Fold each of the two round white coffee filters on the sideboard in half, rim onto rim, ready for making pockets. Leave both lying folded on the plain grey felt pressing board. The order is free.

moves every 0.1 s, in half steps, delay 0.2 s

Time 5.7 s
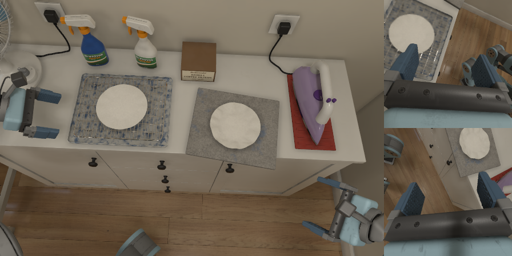C567 R574663275444567549533464587094e596687169 L418668330581557509515494401094e334711271

hold
R498498500
R495496503503500503500
R486490510506498509500e499502502
R477484516510496516500e499500504
R471476522514496521500e498500507
R463468526518496529500e496502507
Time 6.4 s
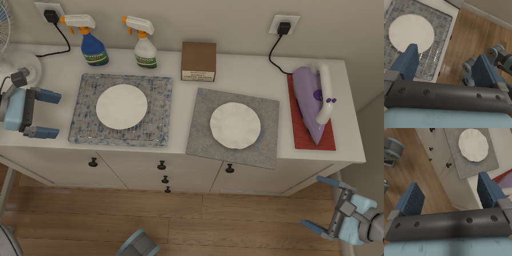C567 R572661277440562550534463586094e596687170 L418668330581557509515494401094e334711271

R458458529519498534500e495502512
R459450533521500540500e495504512
R461440535523500548500e493504514
R466432536522502554500e491504515
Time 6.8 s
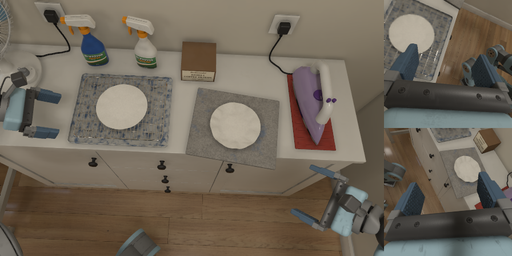C567 R564653283427540556541460582094e595688173 L418668330581557509515494401094e334711271

R475428538521506559500e492504517
R488426540518510563500e490506517
R501426545511514567500e488506519
R516434547506518571500e488506519
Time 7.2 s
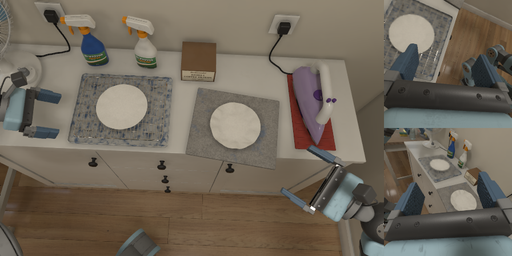C567 R557638291421497561559469574094e593688176 L418668330581557509515494401094e334711271

R532446552500520574500e488508518
R544464557492524574500e487506520
R553486563484526574500e487506520
R556512566476524574500e487506520
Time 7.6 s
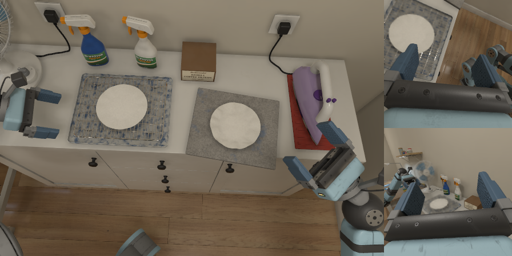C567 R563624304448455573578511562094e591689181 L418668330581557509515494401094e334711271

R556536566468524570500e487506520
R548558566461524566500
R538580560454520561500e487506520
R524596554449516559500e488504518
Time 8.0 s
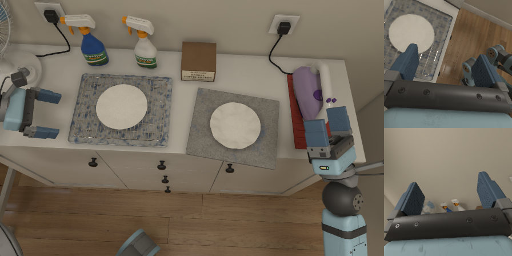C567 R574629317484454587570557543094e588690185 L418668330581557509515494401094e334711271

R509608545446514553500e488502518
R494612534445510545500e488502518
R481610521446504541500e489502515
R472606511447502536500e491500515
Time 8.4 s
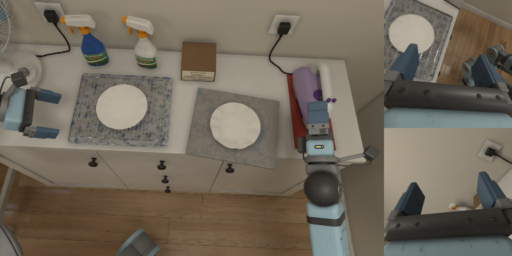C567 R578654329508495600536593501094e585691189 L418668330581557509515494401094e334711271

R466598503448498530500e491500515
R462584495453496525500e491500513
R461572492460494521500e492498510
R464560489466494519500e494498510
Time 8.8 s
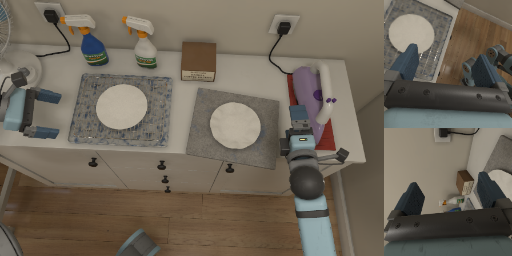C567 R570675330504535594514593465094e583692193 L418668330581557509515494401094e334711271

R470548487471494516500e496500507
R476534488478496510500
R483522492485496506500
R491510496
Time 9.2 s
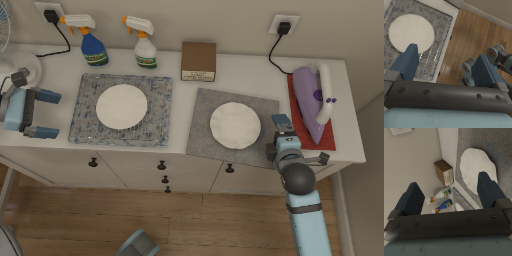C567 R563686327495555583505584445094e581692194 L418668330581557509515494401094e334711271

R498504499
hold
hold
R486510524500496500500 L500500500536526503500
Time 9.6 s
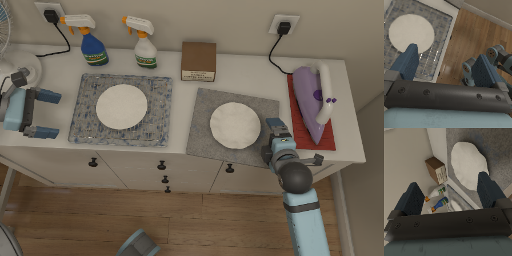C567 R562688326493557582505582443094e581692194 L418668330581557509515494401094e334711271

R471524549500492500500 L500500500572550508500
R460536568500490500500 L500502502583558510500
R454540578500488500500 L500500500585560509500
R451542581500488500500 L500500500585560509500
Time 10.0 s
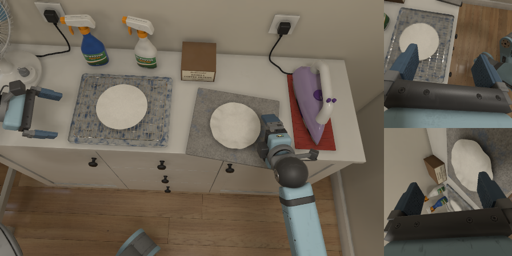C567 R557693336489557581508582443094e576691202 L418668330581558509484536408094e337714272

R450546579500490500500 L498502500583560510500
R449552573500492500500 L500500500585560509500
R450552564 L500500500584560507500
R469540539 L500498500584560507500
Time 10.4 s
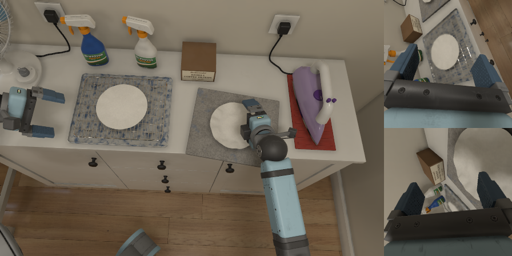C567 R546703353482557580512582444094e562688217 L418668330581558509449578464094e342717274

R491526513 L500500500585558509500
R502516500 L502500500585558509500
R502510500 L500500500579556509500
L498500500547534507500
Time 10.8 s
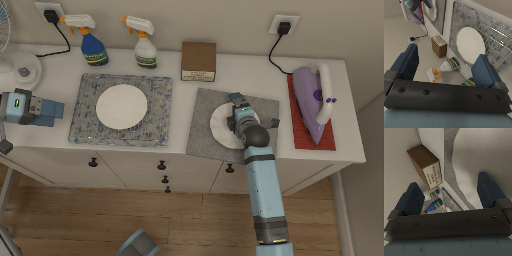C567 R542710358482557580512582444094e555688221 L418668330582557509445572542094e346721275

R500502500 L500500500515512502500
hold
hold
R500504500 L500500500500498500500
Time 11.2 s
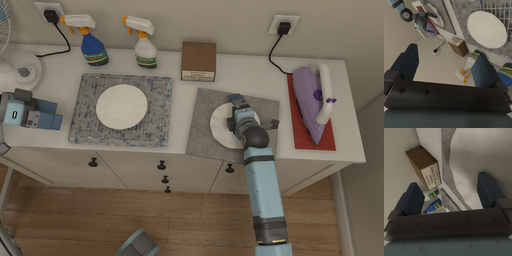C567 R542710358482557580512582444094e555688221 L418668330582557508452560564094e347721276

R500508500
hold
hold
R493506487502504501500 L500502502536526503500e491494496
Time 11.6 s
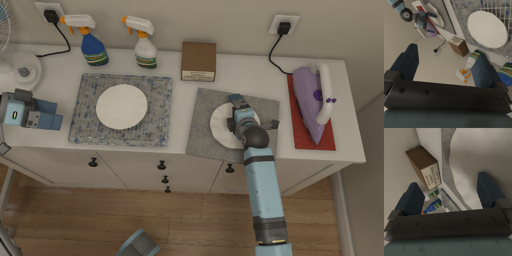C567 R542710358482557580512582444093e555688221 L418668330582557509451560564094e347721276

R480504472507510502500 L500500502572552508500e483488496
R471502460511514501500 L500498500583558510500
R465502451513516503500 L500500500585558509500
R462502448515518502500 L500502500585560509500
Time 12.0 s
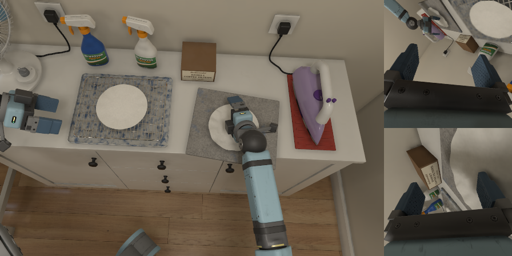C567 R538710353487553584509585448093e558694215 L418668330581557509474523594094e346720276

R462502448515518502500 L500500500585560509500e486490495
R462504448515518502500 L500500502585560509500e480486493
R464504447513518501500 L500500500585558509500
R471504460508514500500 L500500500585558509500
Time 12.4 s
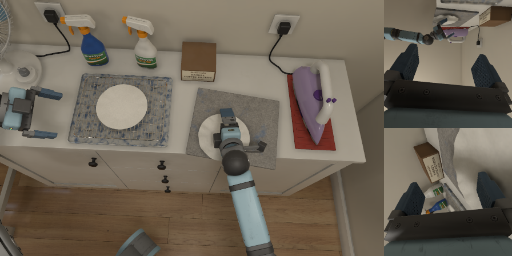C567 R531709343497544590502590456093e555710204 L418668330581557509514467593094e346720275

R481502476506510500500 L500502502585560509500e507506504
R491496488504504501500 L500502502583560510500e483488496
R496486493504498501500 L508502500578554507500
R502470483506484500500 L544514495549534500500
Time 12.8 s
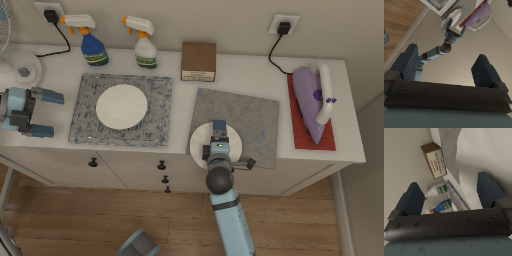C567 R526708335506537593498593463094e549718199 L418668330581557509553421531094e346720275

R506462467508474500500 L585530493517512494500
R510470444510480499500 L603534490503502489500
R509482423511492501500 L603534490501500487500
R506494410511498501500e514542416 L603534490499500488500
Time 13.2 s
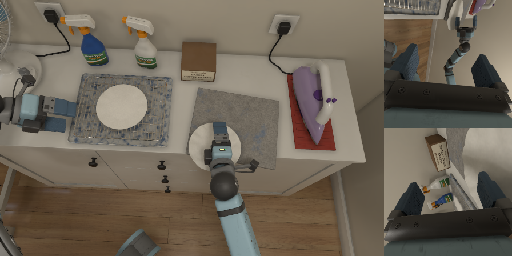C567 R527702328493531595503595469094e560715193 L434673329585553508552415504094e352724275

R505506406511500501500 L603534490499500488500
R506528420511500501500 L603534490500500485500
R504548441508500500500 L603536490500500485500
R502552467504500501500 L603536492499500488500
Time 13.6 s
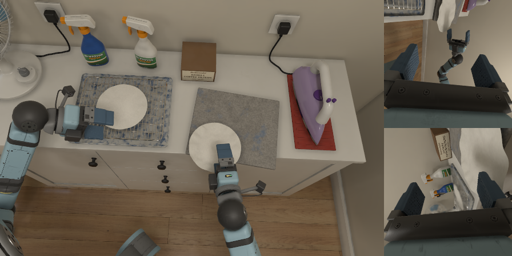C567 R528703309492523597502597477094e562724174 L457681327589544508544410503094e361730276

R500544485502500501500 L604534494499500488500e568532499
R501526496 L601534501501500487500e575532495
L601532507500500485500e577530495
R500500500 L601532517500498485500e580524496
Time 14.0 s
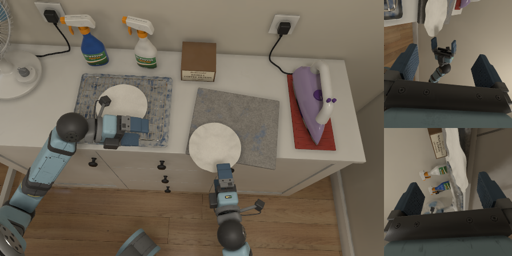C567 R529712304492521597501598479094e559729166 L477688326593537507536407502094e376737276

L602530526500498484500e580520498
L601528530500500484500e581516500
L597528531500500485500e579512502
L577522526499498488500
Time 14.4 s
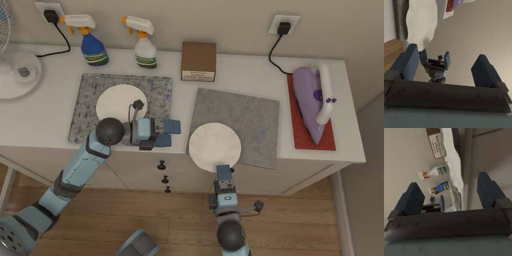C567 R529713304492521597501598479094e559729166 L499694330596525508525403501094e393741276

L552516518499498490500
L525508510
hold
L500500500
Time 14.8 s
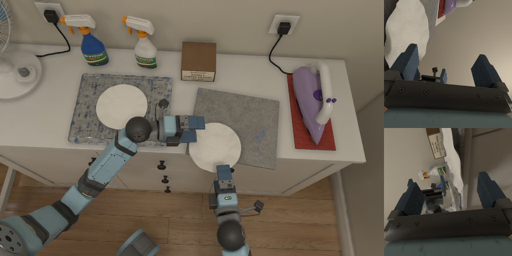C567 R529713304492521597501598479094e559729166 L514699335598517508517402501094e403742276

hold
R499500504 L502504500
R495500520502500500500 L510520499499500496500
R489502538504500499500 L518536497500500494500e506508476
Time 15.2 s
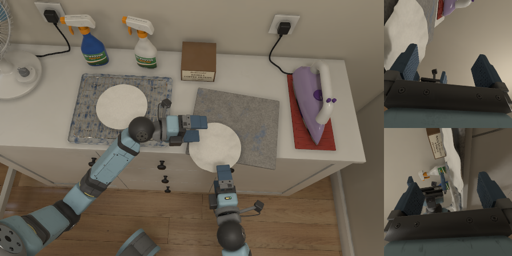C567 R529713304492521597501598479094e559729166 L514699335598517508517401501094e403742276

R491502546504500501500 L522538498501500496500e511508479
R494498543504500501500 L521530501e512504489
R496494534 L513520501
R498490525 L504514499
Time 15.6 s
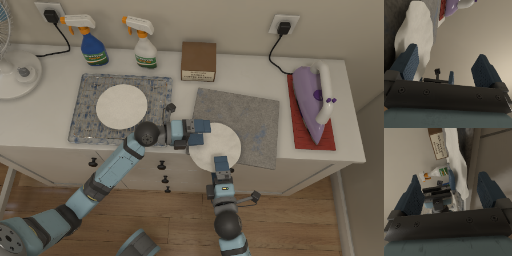C567 R527712314492518598501598482094e556728174 L519707335599514508514401501094e405744272

R498476515 L500508500
R500466508
R500466508
R500470515
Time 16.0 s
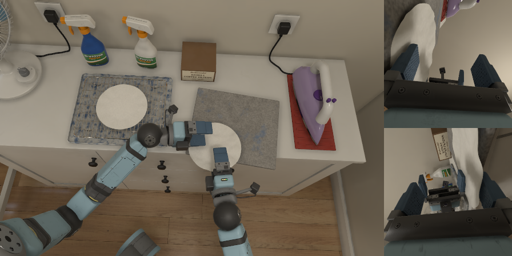C567 R526708317492518598501598482094e556726179 L519708334599514508514401501093e405744272

R497476521
R498482523
R500490515
hold
